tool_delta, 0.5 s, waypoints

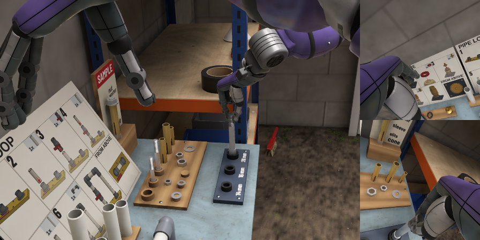R 99 470 931, 0 100 0, -62 0 78, 4, tips 16 33 124, 16 58 126, 7 45 62, -10 43 56. L -103 148 345, 0 100 0, 100 0 8, 96, tips 15 12 123, 21 -106 124, 4 -106 125, -13 -107 122. Base. Camera 597, -3 45 89, 100 7 0

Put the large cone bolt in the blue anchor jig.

R501498507500500500496t501512496i502487496m500500500r500500500 L500500500
